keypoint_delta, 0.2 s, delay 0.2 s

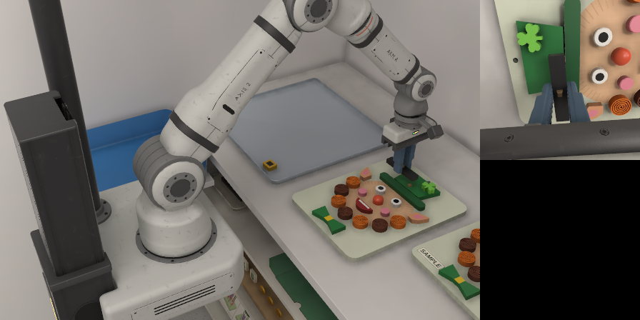R 356 900 1218, 0 100 0, -86 0 -51, 17. Base. Camera 1808, -2 58 81, 100 3 0

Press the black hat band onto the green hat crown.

R516509476486500491514500509 B500500500
